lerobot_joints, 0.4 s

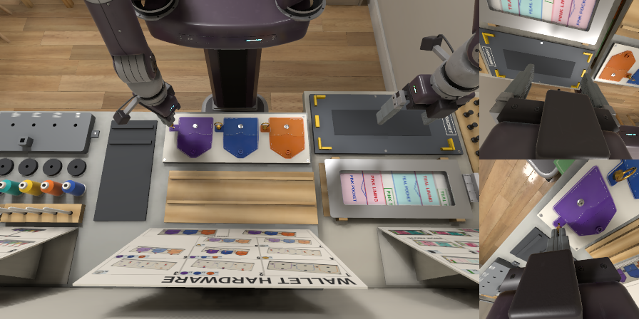R joints -6 10 40 115 0 15 -143, 333 -161 71, 0 0 -100, 52 85 0, 3. L joints 35 17 22 96 0 45 -35, 378 412 177, 0 0 -100, 0 -100 0, 94. Torso joints 751. Base. Camera 654 41 682, -32 -1 -95, -1 100 0
{"right_j1.pos": -5.6, "right_j2.pos": 9.5, "right_j3.pos": 40.0, "right_j4.pos": 115.3, "right_j5.pos": -0.1, "right_j6.pos": 15.2, "right_j7.pos": -142.6, "right_grip.pos": 3, "left_j1.pos": 35.0, "left_j2.pos": 16.8, "left_j3.pos": 21.8, "left_j4.pos": 96.5, "left_j5.pos": 0.0, "left_j6.pos": 45.1, "left_j7.pos": -35.0, "left_grip.pos": 100, "t1.pos": 750.6, "forward.pos": 0.0, "left.pos": 0.0, "turn_left.pos": 0.0}

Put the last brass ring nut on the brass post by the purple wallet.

{"right_j1.pos": -5.5, "right_j2.pos": 10.7, "right_j3.pos": 41.2, "right_j4.pos": 114.8, "right_j5.pos": 1.2, "right_j6.pos": 13.0, "right_j7.pos": -149.5, "right_grip.pos": 0, "left_j1.pos": 35.0, "left_j2.pos": 16.7, "left_j3.pos": 21.8, "left_j4.pos": 96.6, "left_j5.pos": 0.0, "left_j6.pos": 45.0, "left_j7.pos": -35.1, "left_grip.pos": 100, "t1.pos": 750.7, "forward.pos": 0.1, "left.pos": 0.2, "turn_left.pos": 0.0}
